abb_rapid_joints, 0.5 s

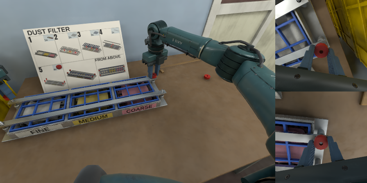R joints 83 31 -79 57 -99 93 8, 603 -259 73, 0 -1 -100, 31 -95 0, 30. L joints 93 33 -97 43 -84 88 152, 617 351 93, -1 0 -100, 62 79 -1, 30. Torso joints 267. Base. Head -17 43. Camera 108 -24 460, 70 -22 -68, -29 -96 0
T_ROB_R: MoveAbsJ [82.7,30.5,-79.1,57.0,-99.4,93.0,7.9], vmax, fine, tool0;
T_ROB_R: g_MoveTo 30.0;
T_ROB_L: MoveAbsJ [92.5,33.4,-97.1,43.4,-84.2,87.9,151.5], vmax, fine, tool0;
T_ROB_L: g_MoveTo 29.5;
Set_torso [266.8];
Set_base [0.0,0.0,0.0];
Set_head [-17.2,42.9];

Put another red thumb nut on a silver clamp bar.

T_ROB_R: MoveAbsJ [83.0,30.8,-79.6,57.3,-98.7,92.4,-14.1], vmax, fine, tool0;
T_ROB_R: g_MoveTo 14.9;
T_ROB_L: MoveAbsJ [92.5,33.4,-97.1,43.3,-84.1,87.9,151.5], vmax, fine, tool0;
T_ROB_L: g_MoveTo 18.0;
Set_base [0.0,-0.2,0.0];
